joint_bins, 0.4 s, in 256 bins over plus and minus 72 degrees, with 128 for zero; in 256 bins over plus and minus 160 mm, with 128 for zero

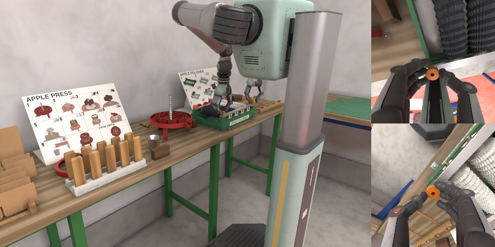R joints 100 84 -122 127 -72 -12 87, 336 -409 116, -1 -1 -100, 72 69 -1, 23, tips 0 -21 145, 23 13 145, 0 21 147, -23 13 145. L joints 103 -13 -120 106 -55 3 -83, 338 -98 113, 1 1 -100, -34 -94 -1, 23, tips 0 20 145, 23 -13 145, 0 -21 147, -23 -15 145. Torso joints 830. Base. Camera -423 928 499, 67 -66 -34, -70 -71 -1

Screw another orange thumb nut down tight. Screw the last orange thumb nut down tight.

127 129 129 128 127 128 214 17 128 128 128 128 128 128 128 128 128 128 127 128 127 127 128 127 127 128 44 15 128 128 128 128 128 128 128 128 128 128 128 128 128 128 128 128
